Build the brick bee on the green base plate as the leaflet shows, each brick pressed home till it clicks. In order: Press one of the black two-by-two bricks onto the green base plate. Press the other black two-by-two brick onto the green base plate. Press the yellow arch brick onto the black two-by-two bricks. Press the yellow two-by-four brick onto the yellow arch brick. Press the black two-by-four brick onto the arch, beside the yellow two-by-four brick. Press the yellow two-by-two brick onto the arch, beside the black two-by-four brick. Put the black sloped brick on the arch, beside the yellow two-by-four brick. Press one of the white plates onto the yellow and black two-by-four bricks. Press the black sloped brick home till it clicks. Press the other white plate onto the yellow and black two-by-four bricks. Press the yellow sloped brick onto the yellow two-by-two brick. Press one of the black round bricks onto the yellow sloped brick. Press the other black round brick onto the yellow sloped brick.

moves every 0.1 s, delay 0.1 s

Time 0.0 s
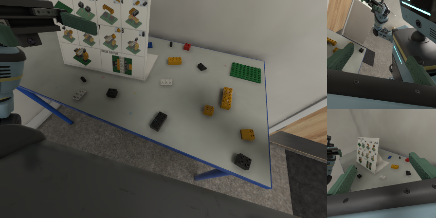C557 R561512292443507582582503557110e633565214 L463521298591508459463467413110e382577283

hold
R500497500 L500497500
R500489499e499491501 L500490499e496487498
R500481499e498483500 L500481499e494477496
R500475499501500500500e498478501 L499475499501500500500e495472497
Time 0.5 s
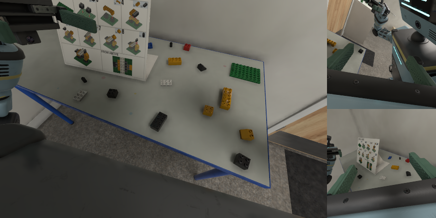C557 R561511292443507582582503557110e633565216 L463521299591508459463467413110e381575284

R500475500e498478503 L500475500e497473500
R500478500e498479502 L500478501e498476499
R500481501e498481500 L500480501e498478498
R500486501e497485498 L500485501e498481495
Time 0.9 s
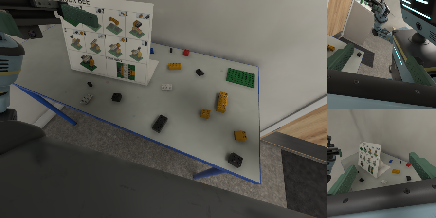C557 R562510295443507582582503557110e633565219 L464520301591508459463467413110e381573286

R500493501499500500500e497492497 L501493501499500500500e498488495
hold
L500501500
R500500500
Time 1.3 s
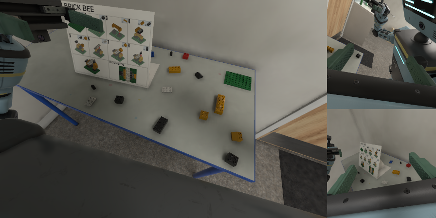C557 R562513296443507582582503557110e632567219 L464522303591508458463467413110e381574285

hold
hold
B500502500
B500505501
B499508502
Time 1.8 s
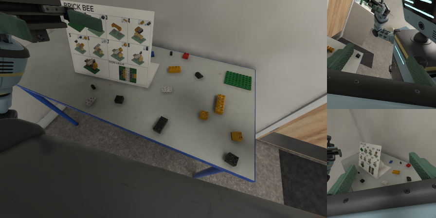C557 R562512296443507582582503557110e632567219 L464522302591508459463467413110e380574285

B499512503
B499516503
B499519504
B498522505
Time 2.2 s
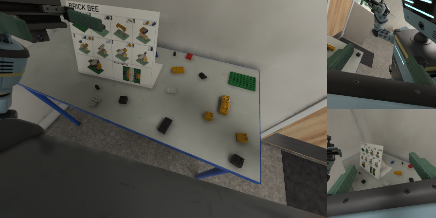C557 R562512296443507582582503557110e631567220 L464522302591508459463467413110e379574285

B498525506
B498528506
B497531507
B497533507
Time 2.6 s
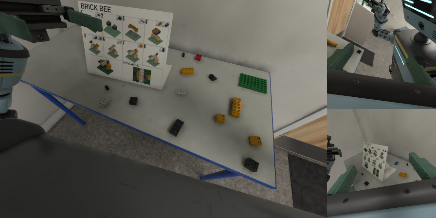C557 R562512296443507582582503557110e630567220 L464522302591508459463467413110e379574285

B497535508
B497536508
B497537508
B497538508
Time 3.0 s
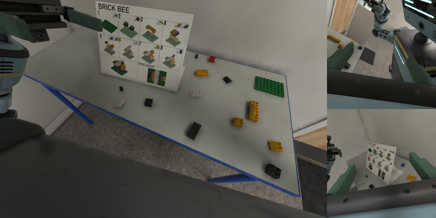C557 R562512296443507582582503557110e630567220 L464522302591508459463467413110e378574285

B497539509
B497540509
B497540509
B497539508
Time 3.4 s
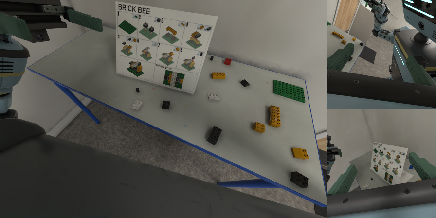C557 R562512296443507582582503557110e630567220 L464522302591508459463467413110e378574285

B497538508
B497537508
B497535508
B497533508
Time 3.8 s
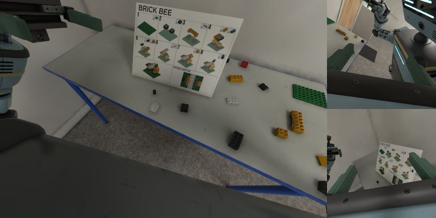C557 R562512296443507582582503557110e630567220 L464522302591508459463467413110e379574285

L501500500 B497531507
B498529506
B498526506
B498524505
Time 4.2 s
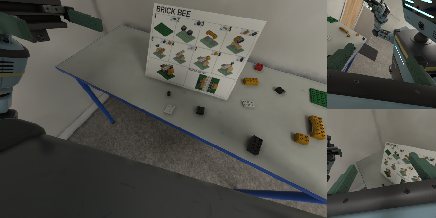C557 R562512296443507582582503557110e631567220 L464522303591508459463467413110e379574285

B498521504
B499517504
B499513503
B499510502
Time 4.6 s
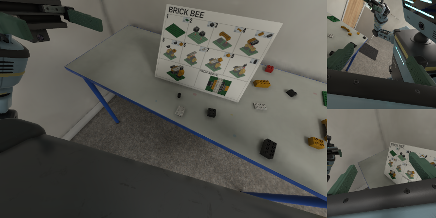C557 R562512296443507582582503557110e632567219 L464522303591508458463467413110e380574285

B500506501
hold
hold
hold
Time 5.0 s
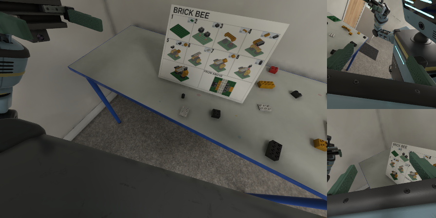C557 R562512296443507582582503557110e632567219 L464522303591508458463467413110e381574285

hold
hold
hold
hold
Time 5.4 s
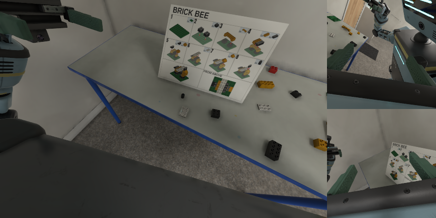C557 R562512296443507582582503557110e632567219 L464522303591508458463467413110e381574285

R514504500499503499460
R529509501498506499460
R542514500498508498460
R548517498497509498470
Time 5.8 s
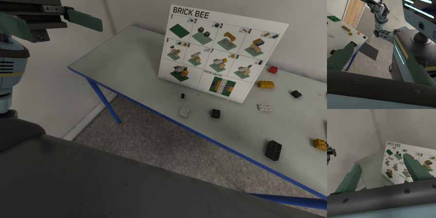C557 R573516296449510585586503551073e633569210 L464522303591508459463467413110e381574285

R550521493496511498500e493519470
R550525489496512498500
R549528485495513498500
R548528483495514498500
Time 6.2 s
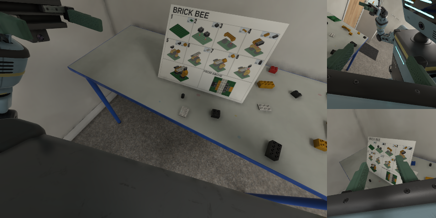C557 R594526292464516592593503536057e629578198 L464522303591508459463467413110e381574285

R547529481495514499500
R546530479494515499500
R545531478494516499500
R543532476494516500500
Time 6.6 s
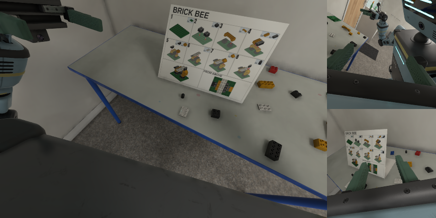C557 R614538283485524596599503515057e620589187 L464522303591508459463467413110e381574285

R542533474493516500500
R541533472493517500500
R539533471493518501500
R538533469493518501500
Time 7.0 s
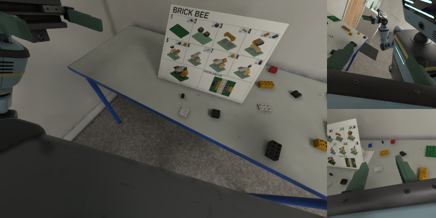C557 R631552272509533594599504489057e610596178 L464522303591508459463467413110e381574285

R535533468493518501500e475513484
R532534467493518502500e474513485
R529533467493518502500e475510485
R527532466493518502500e476508485
